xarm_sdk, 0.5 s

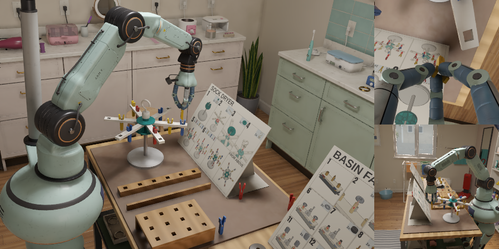R 513 174 204, -11 -9 -99, 29 95 -12, 6, tips 0 -11 146, 10 5 147, -10 5 147. Base. Camera -153 -1123 910, 41 77 -48, 90 -44 6
arm.set_servo_cartesian([513.0, 174.5, 203.6, -173.3, -4.3, 162.3])
arm.set_gripper_position(38)
arm.move_thumb(0.0, -11.2, 146.3)
arm.move_index(10.1, 5.4, 146.8)
arm.move_middle(-9.5, 5.1, 147.1)
base.move(0.0, 0.0, 0.0)

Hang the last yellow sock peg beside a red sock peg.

arm.set_servo_cartesian([413.1, 100.8, 283.9, -174.2, -4.1, 170.4])
arm.set_gripper_position(0)
arm.move_thumb(0.0, -8.6, 145.1)
arm.move_index(4.4, 2.5, 144.1)
arm.move_middle(-3.8, 2.3, 144.2)
